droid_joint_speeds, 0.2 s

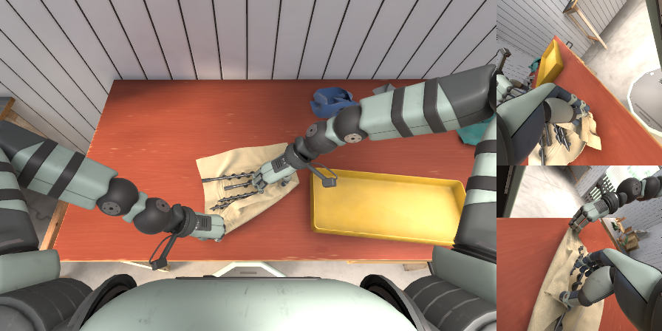R joints 113 28 36 116 9 -18 -110, 368 -64 923, 0 1 -100, -26 97 1, 50, tips 12 8 104, 17 70 106, 3 71 106, -10 71 102. L joints 104 40 27 142 2 22 -113, 243 87 886, 0 0 -100, -7 100 0, 0, tips 12 -41 104, 20 -46 107, 3 -40 106, -11 -38 102. Torso joints 801. Base. Head 0 62. Camera 119 0 1515, 47 0 -88, 0 -100 0

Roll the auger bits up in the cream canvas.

[-0.05, -0.01, -0.02, -0.03, -0.02, 0.01, -0.03, 0.43, 0.001, 0.021, -0.004, 0.000, -0.005, -0.001, 0.000, -0.010, 0.000, 0.002, -0.009, 0.003, 0.00, 0.00, 0.00, 0.00, 0.00, 0.00, 0.00, 1.00, 0.000, 0.000, 0.000, 0.000, 0.000, 0.000, 0.000, 0.000, 0.000, 0.000, 0.000, 0.000, 0.000, 0.000, 0.000, 0.00, 0.00, 0.00]
